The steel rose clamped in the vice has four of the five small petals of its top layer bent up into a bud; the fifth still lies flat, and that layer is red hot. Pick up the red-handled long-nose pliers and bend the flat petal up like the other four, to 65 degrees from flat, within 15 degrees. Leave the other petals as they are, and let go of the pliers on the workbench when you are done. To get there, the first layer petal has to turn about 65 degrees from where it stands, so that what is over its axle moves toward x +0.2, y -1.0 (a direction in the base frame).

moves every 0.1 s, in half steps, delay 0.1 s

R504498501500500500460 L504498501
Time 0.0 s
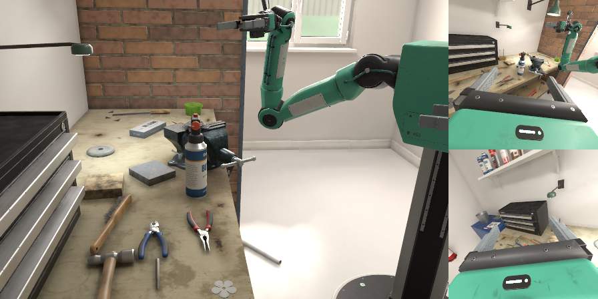C521 R505512535423507436437508577110e550595601 L595543415422507562562504578110e693611401

R502512492502494500460
R499536477506486499460
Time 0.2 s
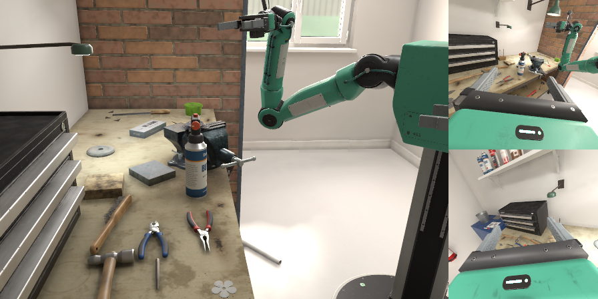C521 R505512535424507436436508577091e550595601 L595543415422507562562504578110e693611401

R499562461513478497460
R501582445517472496464
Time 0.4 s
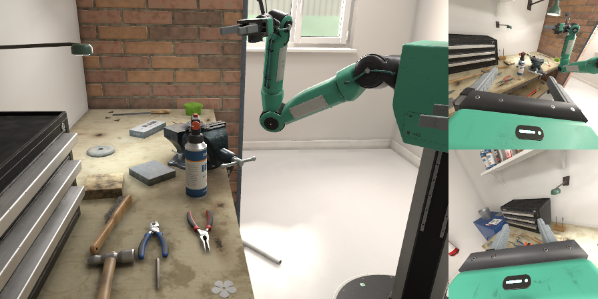C521 R505517532428510432432506573052e552598600 L595543415422507562562504578110e693611401

R503594435522472495500
R506596433526474494500
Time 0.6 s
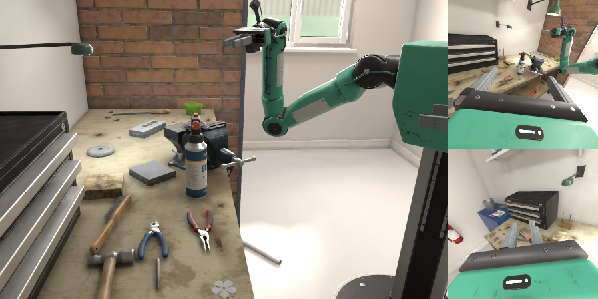C521 R505526525435516425425502566026e554602599 L595543415422507562562504578110e693611401

R510596432528476494500
R512594433531480493500
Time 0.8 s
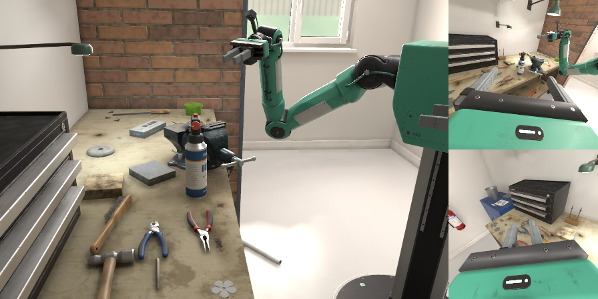C521 R505537518443525422419498559026e557605599 L595543415422507562562504578110e693611401

R513592431532482493500
R513590431534484494500
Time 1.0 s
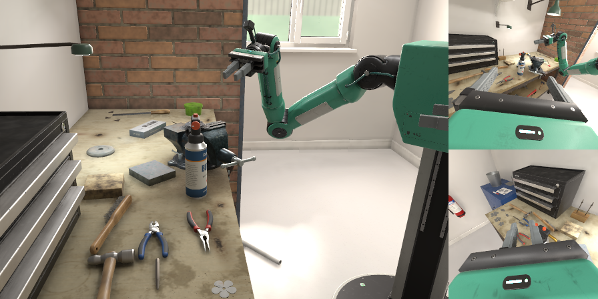C521 R506547511449535421415493552026e558605601 L595543415422507562562504578110e693611401

R510588432535484492500
R510584432535486492500
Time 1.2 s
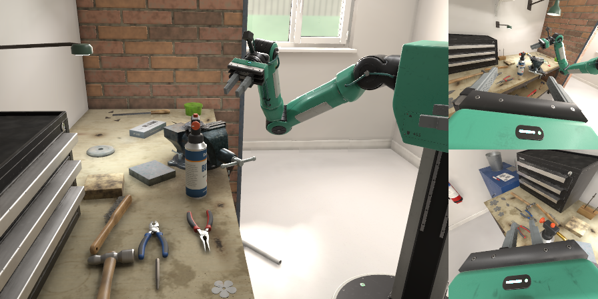C521 R507557503454546424412489546026e557602603 L595543415422507562562504578110e693611401

R508580434535488492500
R505580437537490490500
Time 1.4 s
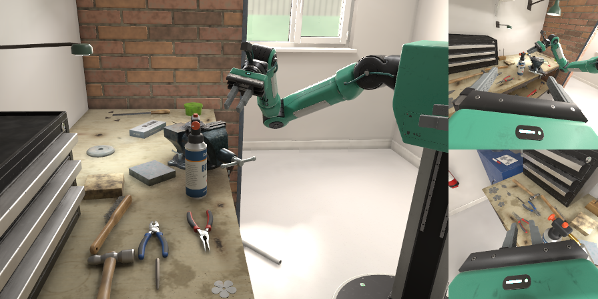C521 R508566496460557428409486540026e553596604 L595543415422507562562504578110e693611401

R502576441537490490500e444438466
R499574444535490490500e450472436
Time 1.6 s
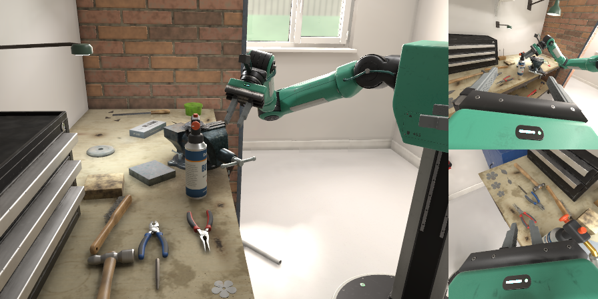C521 R508575490464568436407484535026e548588603 L595543415422507562562504578110e693611401

R495570445536490488500e455502413
R490568446536492486500e461516398
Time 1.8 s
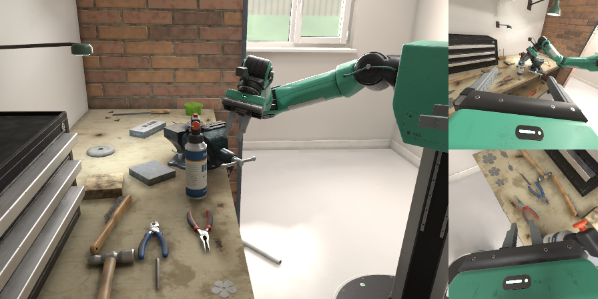C521 R507584484469577444406484529026e543585597 L595543415422507562562504578110e693611401

R486564449534492486500e470520394
R483564453535492484500e476518395
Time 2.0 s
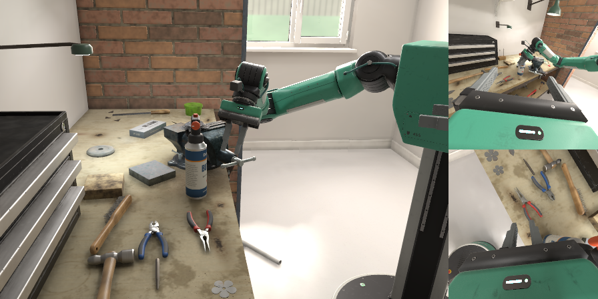C521 R505591478475585454404485524026e538586587 L595543415422507562562503578110e693611401

R477562457533492483500e480512396 L504498501
R471558460533492483500
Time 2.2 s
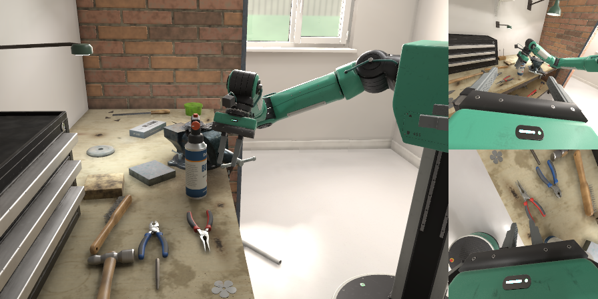C521 R503598473482592465403488520026e536588577 L595543415422507562562504578110e693611401

R470552464531492483500
R471544468529494482500
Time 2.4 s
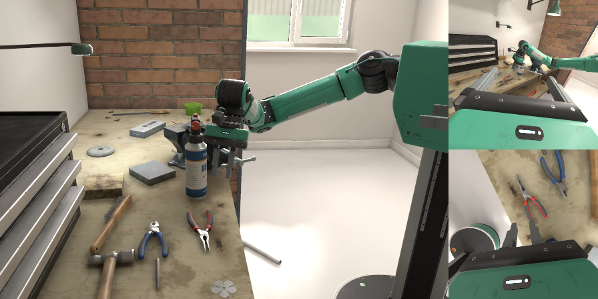C521 R499604469489596475402492516026e534588566 L595543415422507562562503578110e693611401

R475534475522496485500
R481524483517496490500e489476450
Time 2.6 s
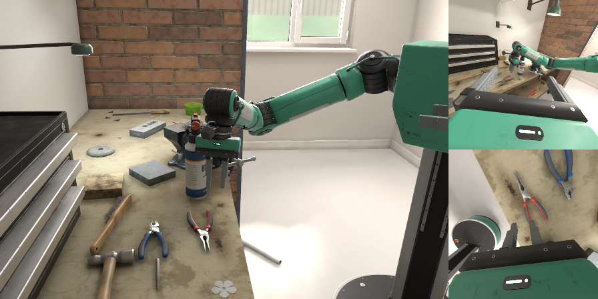C521 R496609466496599485401497513026e533587557 L595543415422507562562503578110e693611401

R490514491509498496500e490476475
hold
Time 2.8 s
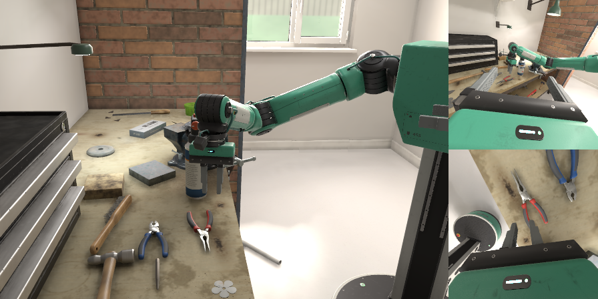C521 R494612464499600491401500511026e532585551 L595543415422507562562503578110e693611401

R502498500500500500500
hold
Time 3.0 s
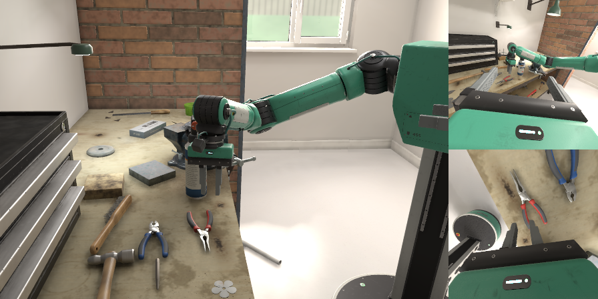C521 R493612464499600491401500512026e531584550 L595543415422507562562504578110e693611401

R502498500
R500510498
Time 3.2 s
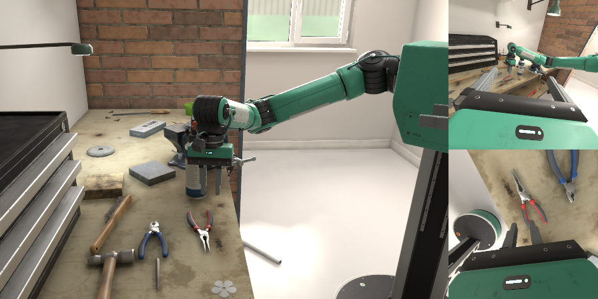C521 R493612464499600491401500511026e531584550 L595543415422507562562504578110e693611401

R499526496
R498546491
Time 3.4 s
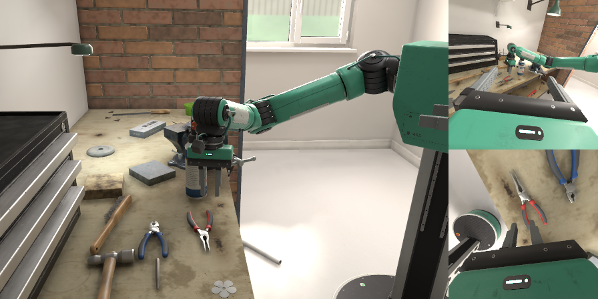C521 R493614464499600491401500511026e531584550 L595543415422507562562504578110e693611401

R497560489
R497566489
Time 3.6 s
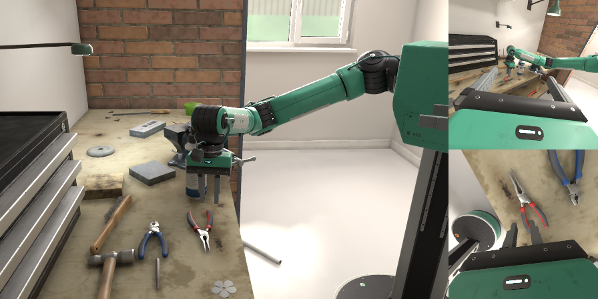C521 R492619463499600491401500511026e532585550 L595543415422507562562504578110e693611401

R500562492
R501550494
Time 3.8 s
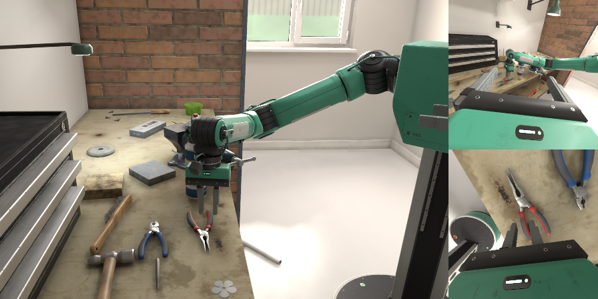C521 R492627462500600491401501511026e533588549 L595543415422507562562503578110e693611401

R500536498
R502520500
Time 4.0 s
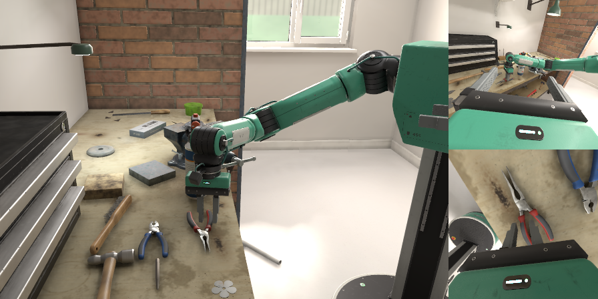C521 R492632461499600491401500511026e534590548 L595543415422507562562504578110e693611401

hold
R504498501
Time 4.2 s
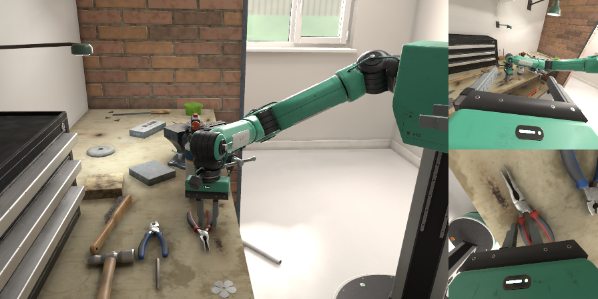C521 R492634461499600491401500511026e534590548 L595543415422507562562504578110e693611401

hold
R502498500
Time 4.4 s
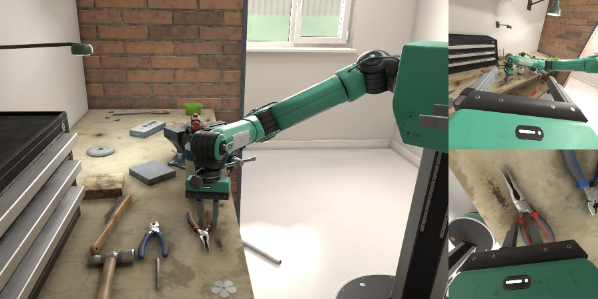C521 R492634461499600491401500511026e534591549 L595543415422507562562504578110e693611401

hold
hold
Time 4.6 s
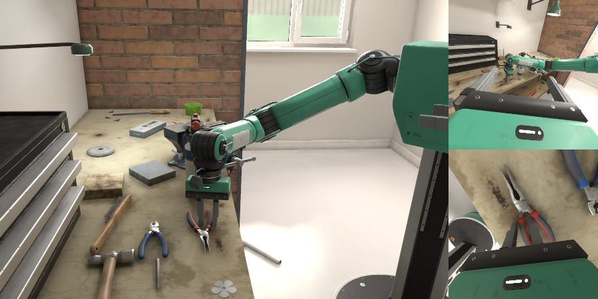C521 R492634461499600491401500511026e534591549 L595543415422507562562504578110e693611401

R502502500
R502506500
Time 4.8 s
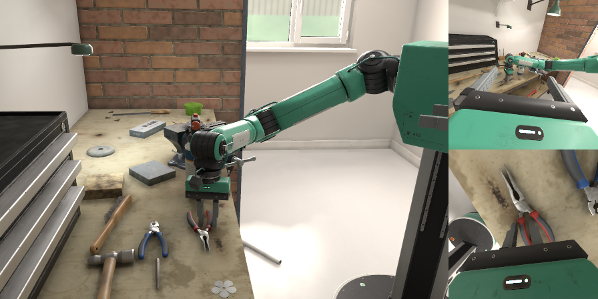C521 R492634461499600491401500511026e534591549 L595543415422507562562504578110e693611401

R504510501
R504510501
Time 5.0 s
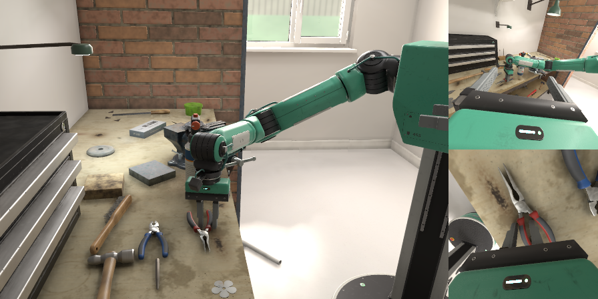C521 R492635461499600491401500511026e535591548 L595543415422507562562504578110e693611401

R502510500
R502498500
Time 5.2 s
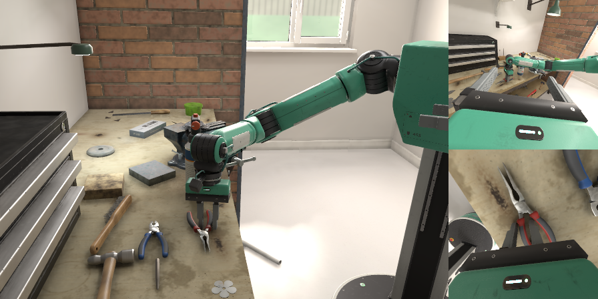C521 R492636461499600491401500511026e535591549 L595543415422507562562504578110e693611401

hold
hold
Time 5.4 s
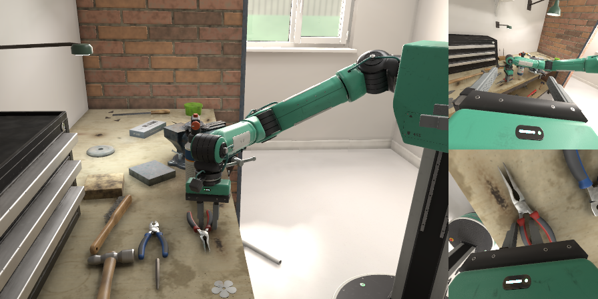C521 R492636461499600491401500511026e535591548 L595543415422507562562504578110e693611401

hold
hold
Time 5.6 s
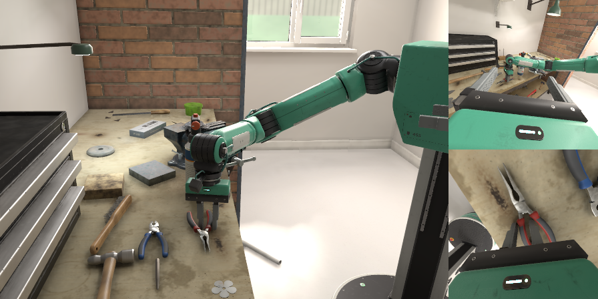C521 R492636461499600491401500511026e535591548 L595543415422507562562503578110e693611401

hold
R502498500500500500474
